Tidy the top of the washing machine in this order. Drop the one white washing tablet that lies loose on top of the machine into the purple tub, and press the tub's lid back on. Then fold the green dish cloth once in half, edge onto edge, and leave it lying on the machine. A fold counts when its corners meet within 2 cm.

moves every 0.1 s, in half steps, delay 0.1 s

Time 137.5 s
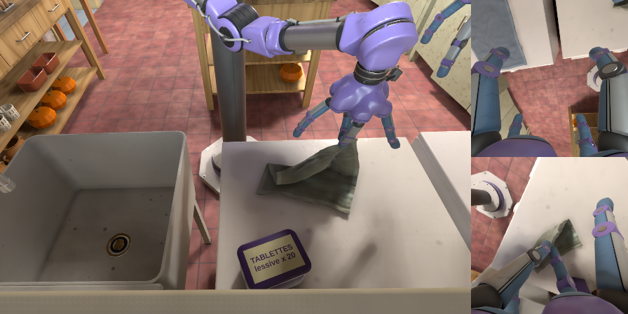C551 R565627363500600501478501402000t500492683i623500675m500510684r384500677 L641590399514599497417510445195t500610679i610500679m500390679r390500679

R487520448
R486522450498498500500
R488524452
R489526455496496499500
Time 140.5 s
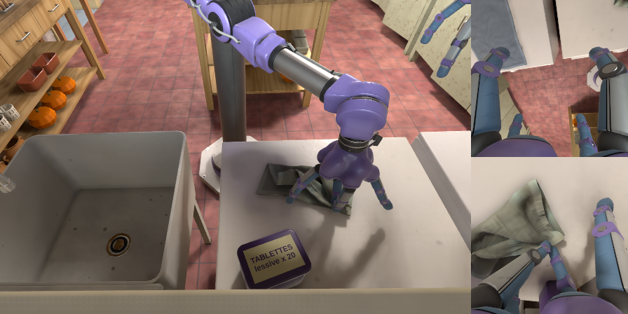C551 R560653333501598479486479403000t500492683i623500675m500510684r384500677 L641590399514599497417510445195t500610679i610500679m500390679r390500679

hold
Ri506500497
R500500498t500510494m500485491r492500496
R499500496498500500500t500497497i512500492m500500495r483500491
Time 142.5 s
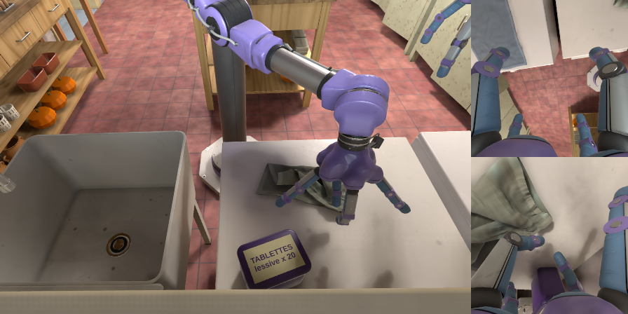C551 R557645325501595470487470405034t500473679i642500661m500527679r359500662 L641590399514599497417510445195t500610679i610500679m500390679r390500679

R474488535498494500500r496500496
R471496539498494500500i501500499
R468496542496494501500r496500496
R462496551496492501500r497500497
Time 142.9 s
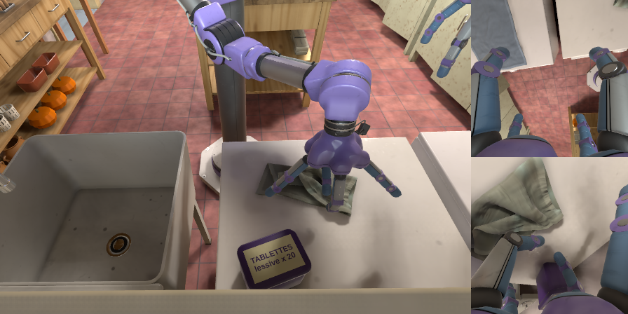C551 R551642332503595468491469405034t500473679i646500657m500527679r358500661 L641590399514599497417510445195t500610679i610500679m500390679r390500679

R454498560494492501500r497500497
R449500566494490501500
R446500570494490501500r497500497
R446500570494490501500r497500497
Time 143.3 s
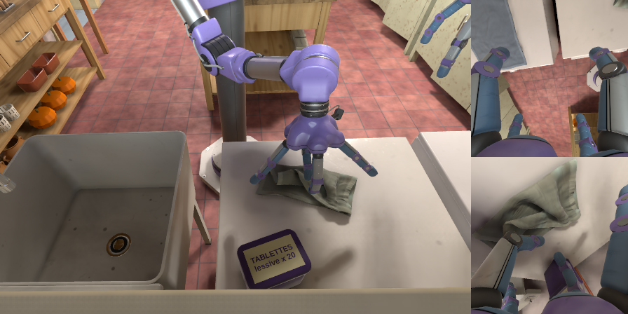C551 R542641344506593464497464407034t500473679i646500657m500527679r360500662 L641590399514599497417510445195t500610679i610500679m500390679r390500679

R447504566494490501500r497500497
R451512555r494500494
R456518542500498502500r493500494
R466516525
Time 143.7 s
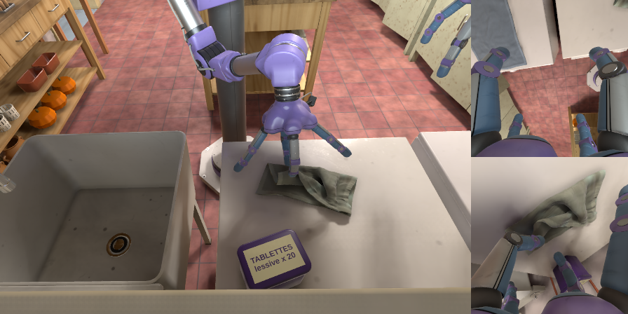C551 R531642356509591460502460409034t500473679i646500657m500527679r361500663 L641590399514599497417510445195t500610679i610500679m500390679r390500679

R478512516r497500497
R490508506r497500497
R497504503
R500502502500500500500r497500497
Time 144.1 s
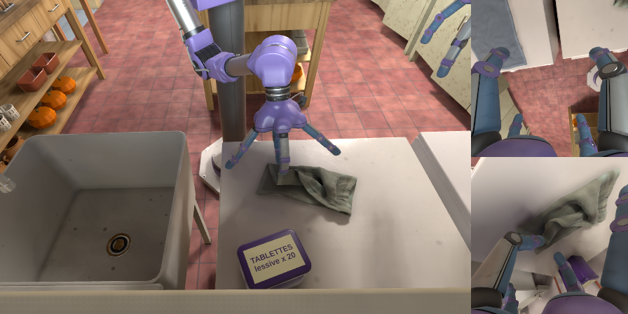C551 R527645359508591460502460408034t500473679i646500657m500527679r358500661 L641590399514599497417510445195t500610679i610500679m500390679r390500679

R500500500r495500496
hold
hold
R500510500
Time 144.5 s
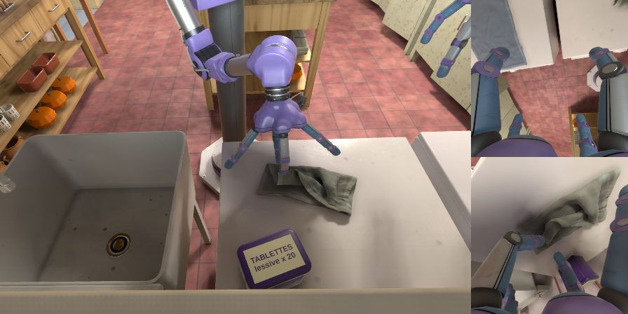C551 R527645359508591460502460408034t500473679i646500657m500527679r356500660 L641590399514599497417510445195t500610679i610500679m500390679r390500679

R500520500
R500530500
R500534500
R500532500
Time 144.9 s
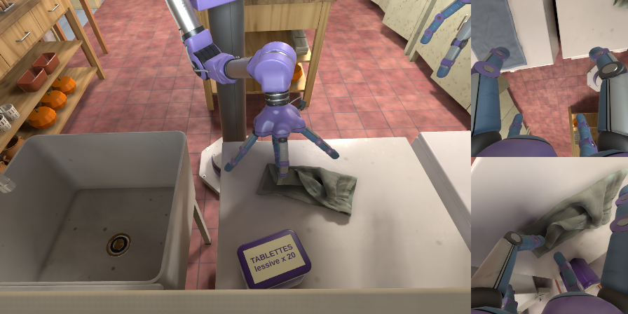C551 R527649359508591460502460408034t500473679i646500657m500527679r356500659 L641590399514599497417510445195t500610679i610500679m500390679r390500679

R501528496
R500516490
R501506486
R502498482
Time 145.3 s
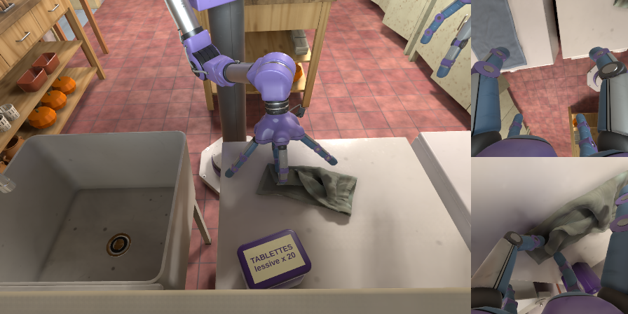C551 R527654358508591460502460408034t500473679i646500657m500527679r356500659 L641590399514599497417510445195t500610679i610500679m500390679r390500679

R502498482
R502498482
R504496482
R503496484
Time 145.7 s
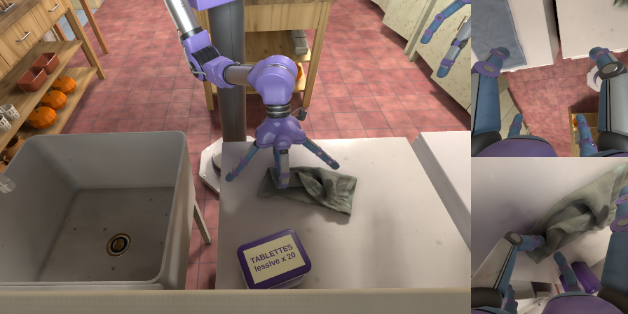C551 R527653354508591460502460408034t500473679i646500657m500527679r356500659 L641590399514599497417510445195t500610679i610500679m500390679r390500679

R503498488
hold
hold
hold
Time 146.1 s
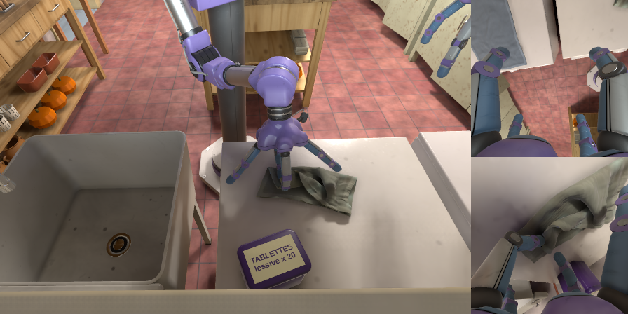C551 R528653352508591460502460408034t500473679i646500657m500527679r356500659 L641590399514599497417510445195t500610679i610500679m500390679r390500679

R497498503498496500500t500496500m500504500
R496496507498492500500
R494492511494484499500
R491490512492478498500
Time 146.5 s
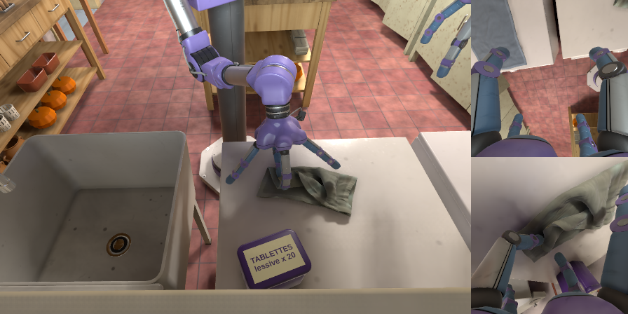C551 R528652353510591459506459409041t500469679i646500657m500530679r356500659 L641590399514599497417510445195t500610679i610500679m500390679r390500679

R488492510490472498500
R487494505491468496500
R485496503491466496500
R484498500488466497500
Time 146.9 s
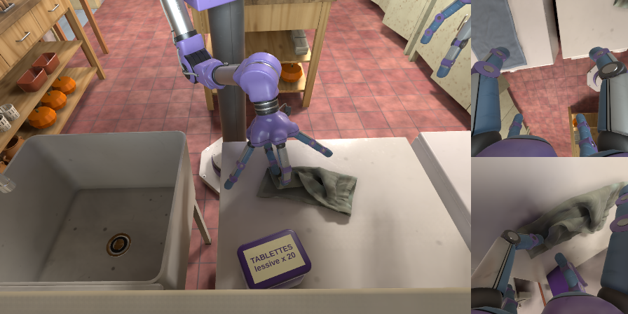C551 R525650355521588456524452415042t500469679i646500657m500531679r356500659 L641590399514599497417510445195t500610679i610500679m500390679r390500679

R491500494488466497500
R496504491489466495500
R498504489491472496500
R498504491495480497500
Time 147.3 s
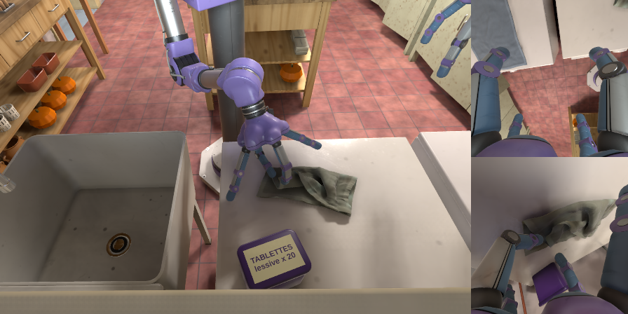C551 R524651353533583456542445428042t500469679i646500657m500531679r356500659 L641590399514599497417510445195t500610679i610500679m500390679r390500679

R501500494496490499500
R500500498
R500500500500500500500
hold
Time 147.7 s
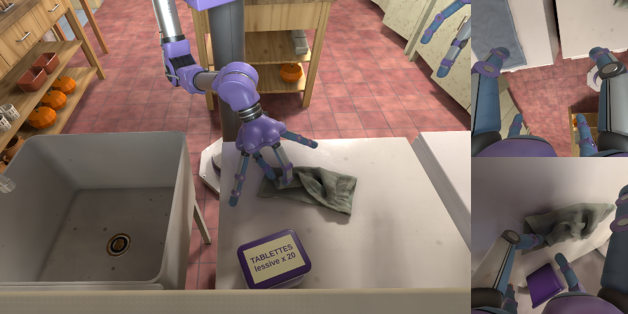C551 R524651353537582456546443432042t500469679i646500657m500531679r356500659 L641590399514599497417510445195t500610679i610500679m500390679r390500679

R500500500
R498500498500496500500
R498502491498488500500
R497502485498480500500
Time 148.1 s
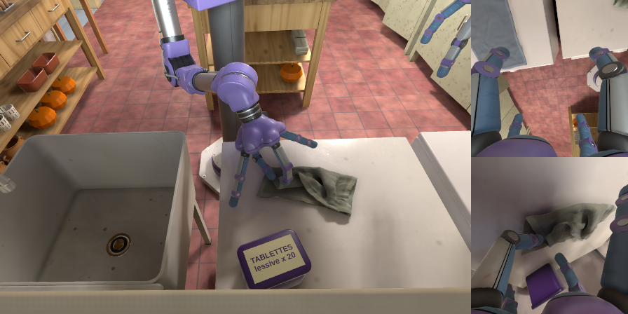C551 R524651352538582457548443433042t500469679i646500657m500531679r356500659 L641590399514599497417510445195t500610679i610500679m500390679r390500679

R498502483498474500500
R502502482498472500500
R509504488498474500500
R514502493498480500500
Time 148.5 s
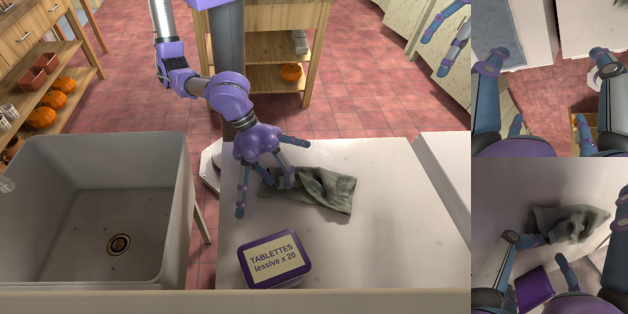C551 R524651349545581463559442444042t500469679i646500657m500531679r356500659 L641590399514599497417510445195t500610679i610500679m500390679r390500679

R513502497500488500500
R513500499500494500500
R514500501
R514498503
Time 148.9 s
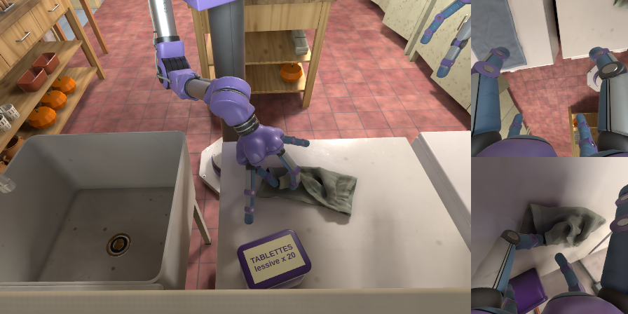C551 R527652348548581467564442449042t500469679i646500657m500531679r356500659 L641590399514599497417510445195t500610679i610500679m500390679r390500679

R514500503
R514500503
R512500503
R506500501
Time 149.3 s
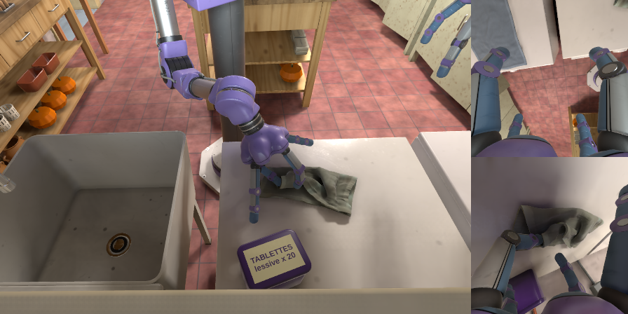C551 R530652349548581467563442449042t500469679i646500657m500531679r356500659 L641590399514599497417510445195t500610679i610500679m500390679r390500679

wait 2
Rt500501500m500499500
Rt500503499i498500502m500495498r499500499
Rt500503500i499500500m500497500
R502502500t500502499i499500501m500495498
Rt500501501i500500499m500500501r498500498
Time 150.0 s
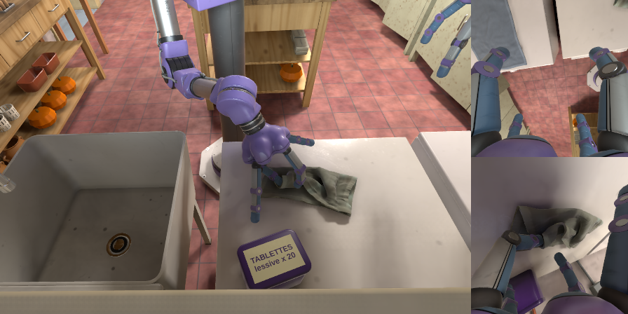C551 R531652349548581467563442449037t500471678i646500658m500528678r356500660 L641590399514599497417510445195t500610679i610500679m500390679r390500679

R500500500t500502499i502500498m500496498r498500498
Rt500498501i503500497m500502501
Rt500502499i503500498m500496499r498500498
Rt500502501i504500496m500500501r497500497
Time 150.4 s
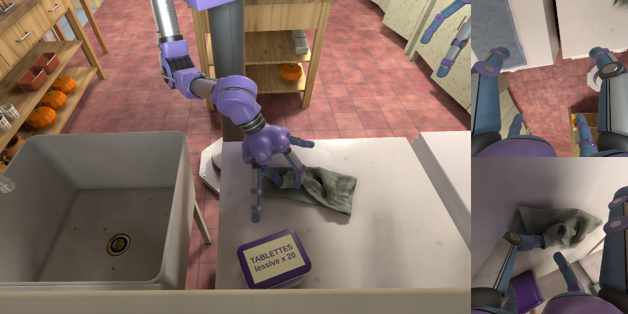C551 R531652349548581467563442449033t500473678i642500661m500526677r357500660 L641590399514599497417510445195t500610679i610500679m500390679r390500679

R500502502t500502499i503500497m500498499r497500497
Rt500501501i502500498m500501501
Rt500502499i500500501m500496499r497500497
Rt500498501i501500499m500502501r496500496
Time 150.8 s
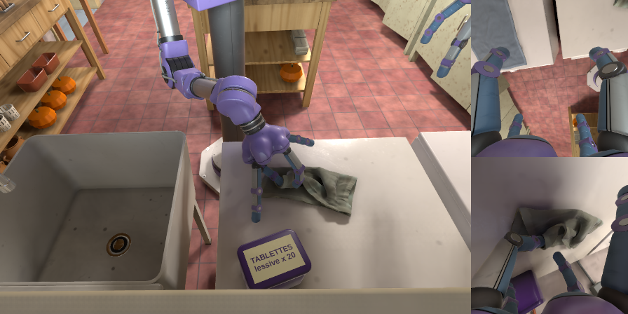C551 R531652349548581467563442449031t500474678i645500658m500525678r358500661 L641590399514599497417510445195t500610679i610500679m500390679r390500679

Rt500503499i498500501m500496499r497500497
Rt500500501i500500499m500502501
Rt500501500i502500498m500499500r495500496
Rt500503499i503500497m500495498r497500497
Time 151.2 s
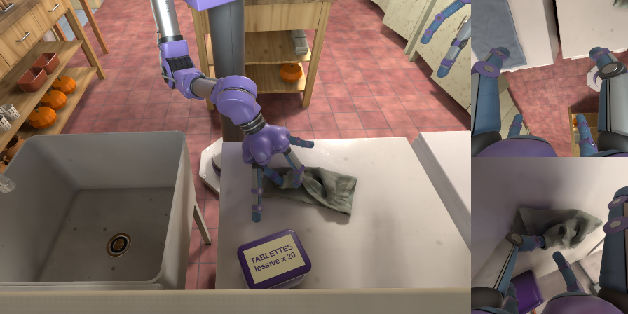C551 R531652349548581467563442449028t500476678i641500662m500523678r359500662 L641590399514599497417510445195t500610679i610500679m500390679r390500679

Rt500501500i505500495m500499500r495500495
Rt500504498i503500497m500495498r498500498
Rt500500501i506500495m500502502r495500495
Rt500501499i505500495m500498499r495500496
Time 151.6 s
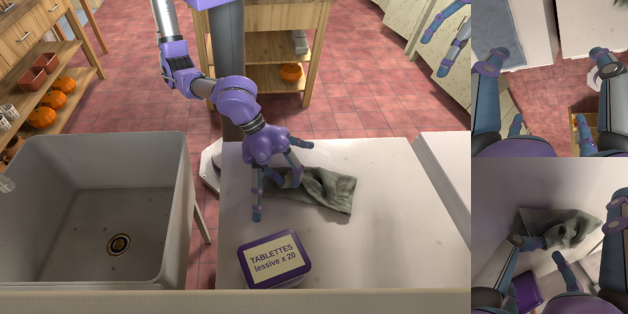C551 R531652349548581467563442449023t500478677i640500663m500521677r360500663 L641590399514599497417510445195t500610679i610500679m500390679r390500679

R500502502t500501502i506500495m500500502r494500495
R498504502t500501500m500499500r495500496
R495504503t500503499i496500503m500495498r500500499
R495502503t500501500i500500499m501500500r499500499
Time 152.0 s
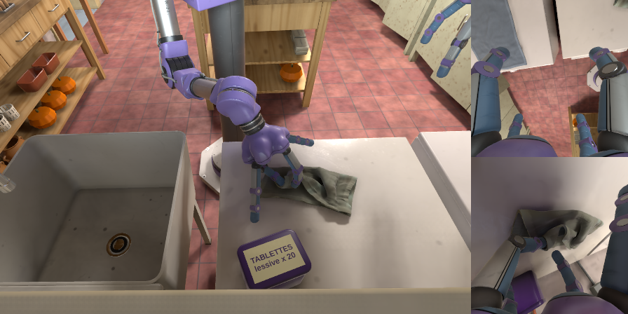C551 R530652350548581467563442449022t500479678i646500658m500520678r355500659 L641590399514599497417510445195t500610679i610500679m500390679r390500679

R497502503t500503499i498500501m500496498r500500499
R497504503t500502501i504500497m500499502r495500496
R495504503t500503501
R495502503t500503501m500499502
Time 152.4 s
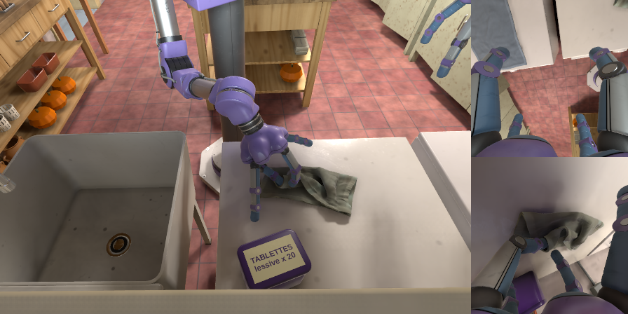C551 R530653350548581467563442449016t500482678i646500658m500517678r359500662 L641590399514599497417510445195t500610679i610500679m500390679r390500679

R495500503t500504500m500496500
R495502503t500505500m500495500
Rt500505500m500495500
Rt500504500m500495500
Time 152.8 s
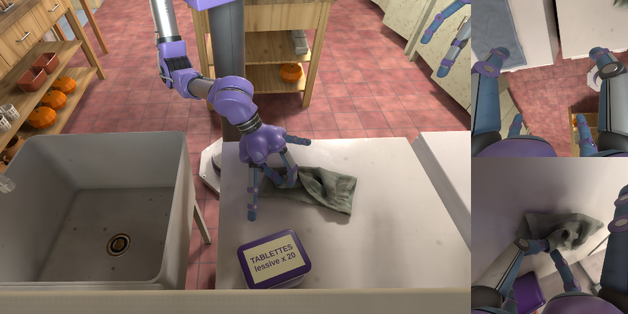C551 R529653351548581467563442449008t500486679i646500657m500514679r356500659 L641590399514599497417510445195t500610679i610500679m500390679r390500679

Rt500505500m500495500
Rt500505500m500494500
Rt500505500m500493501
Rt500507499m500491500
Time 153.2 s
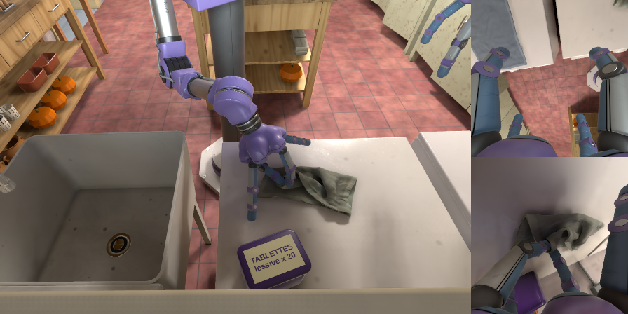C551 R529653351548581467563442449002t500490680i646500657m500511681r356500659 L641590399514599497417510445195t500610679i610500679m500390679r390500679

Rt500509499m500490498
Rt500508497i499500501m500489496
Rt500512493i496500503m500482492r501500501
Rt500515490i492500507m500476488r506500505
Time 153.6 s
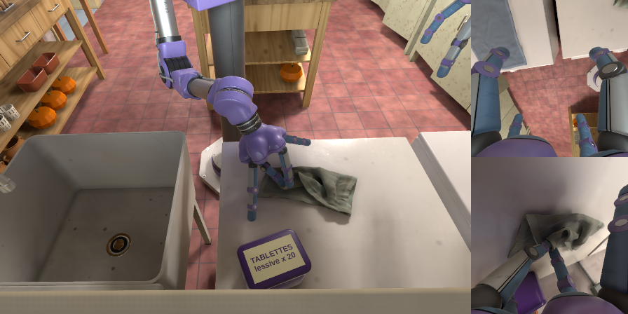C551 R529653351548581467563442449000t500491683i646500658m500510684r356500659 L641590399514599497417510445195t500610679i610500679m500390679r390500679

Ri492500507r509500507
Ri492500506r509500507
Ri492500506r508500506
R500496502502504500500i492500505r508500505
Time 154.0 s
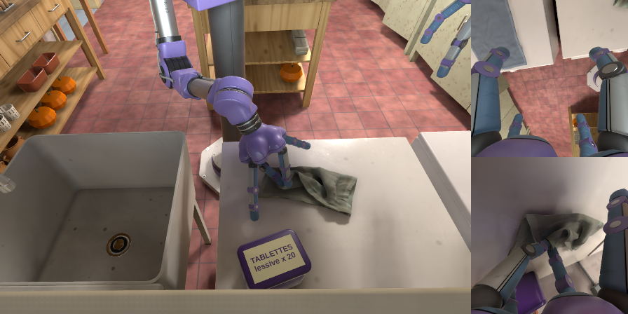C551 R529653351548581467563442449000t500489682i636500666m500507683r365500666 L641590399514599497417510445195t500610679i610500679m500390679r390500679

R499490504505508503500i492500505r508500505
R499478504509518506500i492500505r507500504
R499472506511526506500i492500505r507500504
R501470506513530507500i492500504r507500504
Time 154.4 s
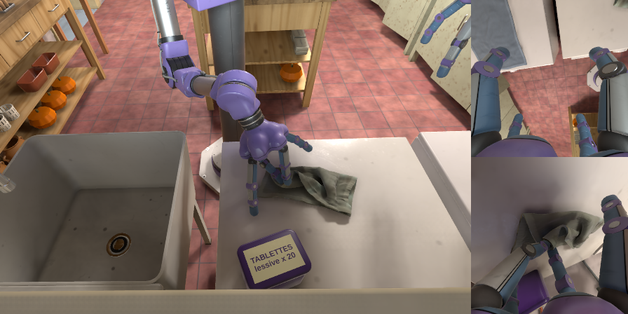C551 R528651352543584466560446441000t500489682i627500672m500507683r373500672 L641590399514599497417510445195t500610679i610500679m500390679r390500679

R497474505515530507500r506500503
R497480505518532504500i496500502r504500502
R495484505516534501500i495500502r503500501
R497488503516534501500r503500501
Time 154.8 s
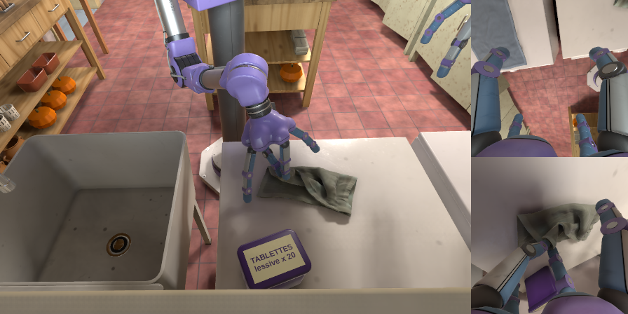C551 R527646353533589467546455423000t500489682i620500675m500507682r380500675 L641590399514599497417510445195t500610679i610500679m500390679r390500679

R497486503516532501500r503500501
R495488503516532501500r503500501
R495488503516532501500
R495490503514534501500
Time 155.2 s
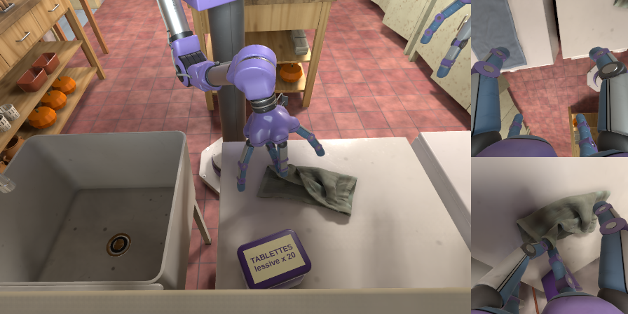C551 R526643354524592471526465410000t500488682i616500677m501507682r384500677 L641590399514599497417510445195t500610679i610500679m500390679r390500679

R496490501515534499500
R494492501515534499500
R494494499513534499500
R496496501513534499500
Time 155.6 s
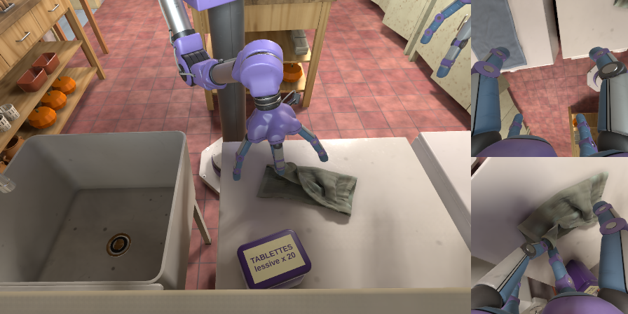C551 R525641354518595475502474403000t500488682i616500677m501507682r384500677 L641590399514599497417510445195t500610679i610500679m500390679r390500679

R496498501513534499500
R494496499511534498500
R494496501511534498500
R494496501513534499500
